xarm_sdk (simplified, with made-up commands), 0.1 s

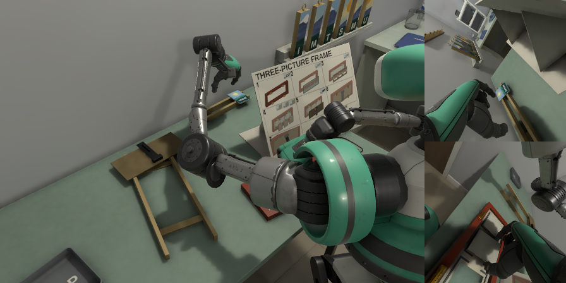R 328 164 32, 26 3 -97, -32 94 -5, 33, tips 15 14 124, 15 77 125, 6 46 63, -10 43 56, -22 42 51. L 676 281 130, 27 15 -95, -46 89 0, 43, tips 15 -7 125, 15 -86 125, 7 -43 74, -10 -40 66, -21 -39 59. Base. Camera -318 491 743, 75 -13 -64, -17 -99 0
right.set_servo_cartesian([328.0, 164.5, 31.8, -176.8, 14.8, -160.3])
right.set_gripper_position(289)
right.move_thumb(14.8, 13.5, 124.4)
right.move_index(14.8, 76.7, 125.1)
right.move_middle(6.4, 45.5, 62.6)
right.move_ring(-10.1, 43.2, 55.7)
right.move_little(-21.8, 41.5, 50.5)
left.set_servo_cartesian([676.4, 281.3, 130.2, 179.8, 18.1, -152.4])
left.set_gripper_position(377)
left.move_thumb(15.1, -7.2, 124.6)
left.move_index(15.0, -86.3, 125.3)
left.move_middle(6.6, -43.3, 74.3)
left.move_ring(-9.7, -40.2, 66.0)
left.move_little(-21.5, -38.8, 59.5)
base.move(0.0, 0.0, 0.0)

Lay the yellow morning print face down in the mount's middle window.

right.set_servo_cartesian([326.9, 164.7, 32.5, -176.7, 14.8, -160.3])
right.set_gripper_position(299)
right.move_thumb(14.7, 12.3, 124.4)
right.move_index(14.8, 77.9, 125.2)
right.move_middle(6.4, 45.6, 62.6)
right.move_ring(-10.2, 43.5, 55.6)
right.move_little(-21.4, 41.5, 50.5)
left.set_servo_cartesian([676.0, 281.1, 130.1, 179.7, 18.1, -152.4])
left.set_gripper_position(375)
left.move_thumb(15.0, -6.7, 124.6)
left.move_index(15.0, -85.8, 125.3)
left.move_middle(6.6, -43.4, 73.6)
left.move_ring(-9.7, -40.2, 66.2)
left.move_little(-21.3, -38.8, 59.5)
base.move(0.0, -0.1, 0.0)
